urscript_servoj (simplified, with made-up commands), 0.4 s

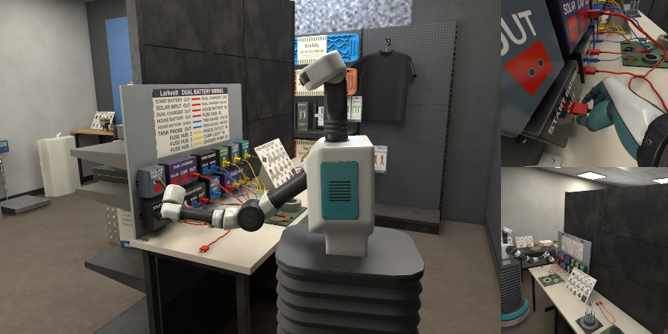R joints 49 -3 49 -51 -79 128, 681 -338 925, 62 -20 -76, -33 -94 -2, 13, tips 12 28 125, 15 67 127, 7 45 62, -10 43 56, -22 42 51. Torso joints 334. Base. Camera 18 1017 1453, 22 -95 -21, -98 -22 -2
servoj([0.8590, -0.0518, 0.8632, -0.8919, -1.3710, 2.2402])
rq_move(221)
set_thumb([0.012, 0.028, 0.125])
set_index([0.015, 0.067, 0.127])
set_middle([0.007, 0.045, 0.062])
set_ring([-0.010, 0.043, 0.056])
set_little([-0.022, 0.042, 0.051])
set_torso([0.334])
set_base([0.000, 0.000, 0.0000])

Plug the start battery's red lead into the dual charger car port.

servoj([0.8548, -0.0510, 0.8708, -0.8905, -1.3729, 2.2362])
rq_move(187)
set_thumb([0.015, 0.019, 0.124])
set_index([0.015, 0.075, 0.125])
set_middle([0.007, 0.045, 0.069])
set_ring([-0.010, 0.041, 0.064])
set_little([-0.021, 0.040, 0.058])
set_base([0.000, 0.000, -0.0006])
